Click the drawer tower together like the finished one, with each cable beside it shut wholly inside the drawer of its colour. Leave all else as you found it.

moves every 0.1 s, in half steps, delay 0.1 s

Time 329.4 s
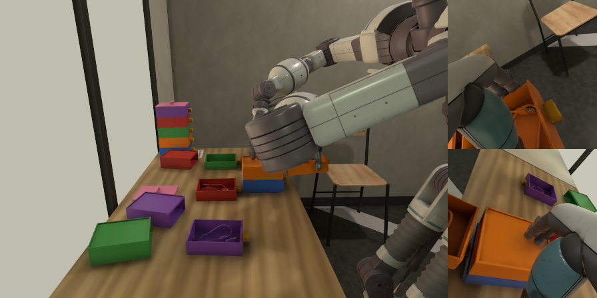C518 R536593537500600500463500407119t522481649i530635651m506635652e629500623 L585598519510599497494498400111t522514652i530382655m506383655e527539390

R500516500
Rm499501500
hold
hold
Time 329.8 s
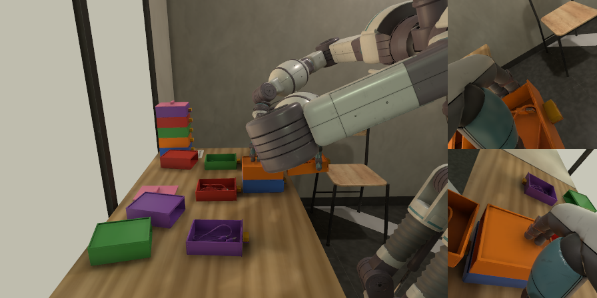C518 R536595537499600498463498407119t522481649i530635651m506635651e628500623 L585598519509600497494498400111t522514652i530382655m506383655e527539390

R500504500 L490506499500498500500
Rm499500501 L482510498
L481510500
R498504499 L483504501
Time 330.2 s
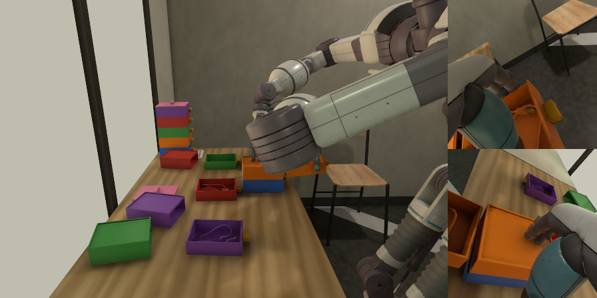C518 R536595537499600498463498407119t522481649i530635651m506635651e629500623 L583600518510600497495498400111t522514652i530382655m506383655e528539389

L490498499
L493494496
L497494495499500502500
L496496494
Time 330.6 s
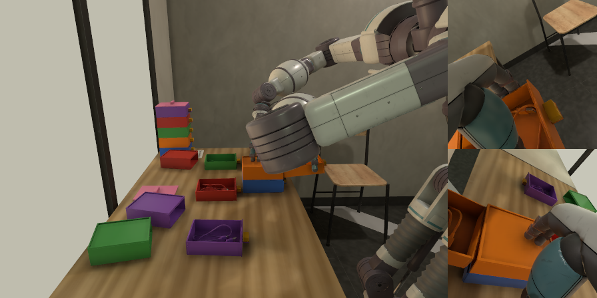C518 R536595537499600498464498407119t522481649i530635651m506635651e628500623 L581599518509600497495498400111t522514652i530382655m506383655e527538388

L494500500499498502500
L489504503501496504500
Rm500500502 L488506504500496506500
L486506504499498508500
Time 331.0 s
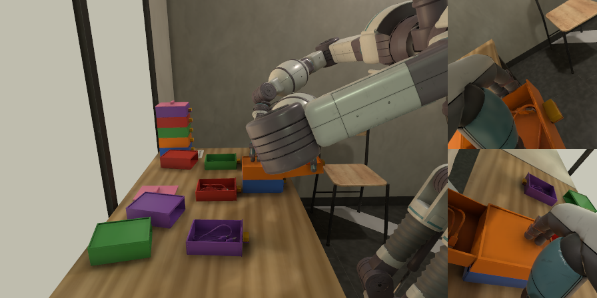C518 R536595537499600498463498407119t522481649i530635651m506636651e628500623 L579599518507600498496498400111t522514652i530382655m506383655e527538388

L485508506499496508500
L483510507501494511500
R500506500m499500500 L480512508501494511500
L480510508501496511500
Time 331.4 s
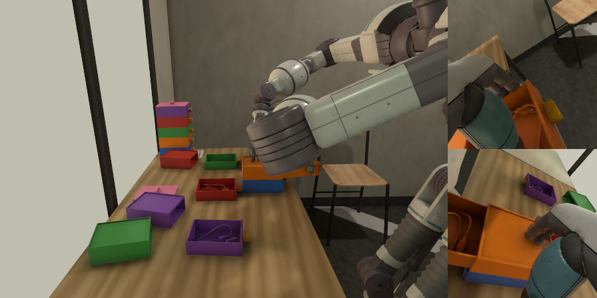C518 R536594537499600498463498407119t522481649i530635651m506636653e629500623 L576601519501600498500498400111t522514652i530382655m506383655e528540389

L487506506e498498506
Le497496503
Rm500499500 Lt497483504i500508501m501515499
L500500500
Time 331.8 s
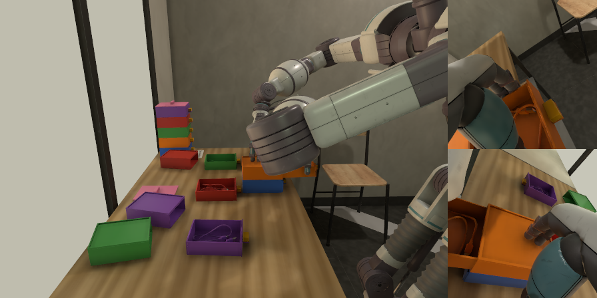C518 R536594537499600498463498407119t522481649i530635651m505636652e628500623 L574602520498600498501498400111t523515652i530383655m506383655e528540390

L496500501
L475500500
L453500501t498487504i500505501m500511500
L442500502t499495501i500502500m500504500
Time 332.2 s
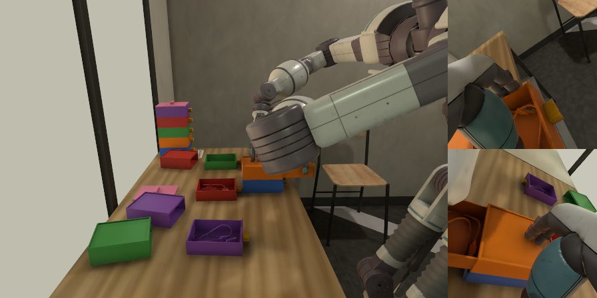C518 R536595537499600498463498407119t522481649i530635651m505636652e628501623 L570602520497600498501498400112t522516651i530383655m506383655e528539389

L445500501t500499500i500499500m500499500e491476489
Rm501499501 L466500501t500498501e494482494
Lt500499500i500499500
Lm500499500
